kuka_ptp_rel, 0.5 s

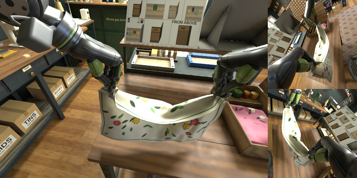R joints 137 74 -97 125 110 -77 22, 354 -209 326, 1 0 -100, 83 56 1, 0, tips 14 46 123, 22 50 125, 2 49 126, -13 47 122, -27 49 109. L joints 129 46 -93 116 119 -64 9, 359 86 329, 2 0 -100, -43 90 -1, 0, tips 13 -55 120, 21 -47 124, 1 -56 128, -13 -47 122, -28 -49 109. Torso joints 357. Base. Head 0 40. Camera 106 25 538, 76 -1 -64, 0 -100 2

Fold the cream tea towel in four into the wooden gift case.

R: PTP_REL {A1 -2.07, A2 10.16, A3 -1.96, A4 6.07, A5 -2.86, A6 0.63, A7 -4.51}
L: PTP_REL {A1 -0.51, A2 0.32, A3 -4.18, A4 8.08, A5 -5.80, A6 6.72, A7 6.28}
SET_torso({t1 -0.9})
